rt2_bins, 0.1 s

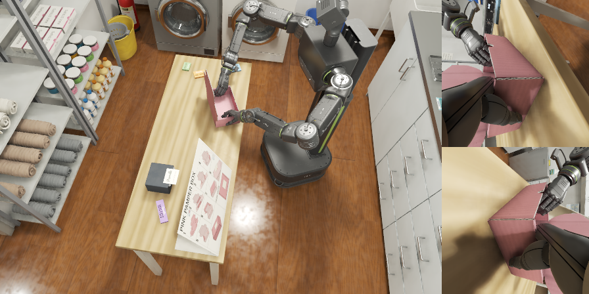R 569 -139 24, 60 -5 -80, 5 100 -3, 10, tips 9 39 104, 17 61 105, 4 62 105, -11 63 102, -23 63 92. L 572 86 24, 61 5 -79, -5 100 2, 12, tips 8 -35 105, 17 -59 104, 3 -61 104, -10 -61 102, -22 -71 93. Base. Camera 887 1046 1448, -14 -50 -86, -96 27 1

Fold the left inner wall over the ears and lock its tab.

0 128 129 137 129 134 128 177 129 121 128 128 131 128 128 131 128 128 131 128 128 131 128 128 127 137 128 134 128 176 129 135 128 128 124 128 128 124 128 128 125 128 128 125 127 128 128 128
